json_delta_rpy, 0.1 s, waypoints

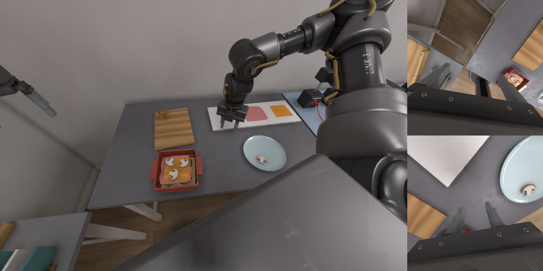R 430 -310 124, 0 1 -100, -77 -64 0, 46. L 551 276 323, 0 0 -100, 0 -100 0, 110. Base. Head -26 52. Camera 118 -34 571, 56 -27 -78, -44 -90 0

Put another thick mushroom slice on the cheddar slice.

{"right": {"position": {"x": 0.5, "y": -0.2, "z": 0.3}, "rotation": {"roll": -0.3, "pitch": -0.2, "yaw": 0.0}}, "left": {"position": {"x": 0.4, "y": 1.1, "z": -0.4}}, "base": {"forward": 0.1, "left": 0.0, "turn_left": 0.0}}
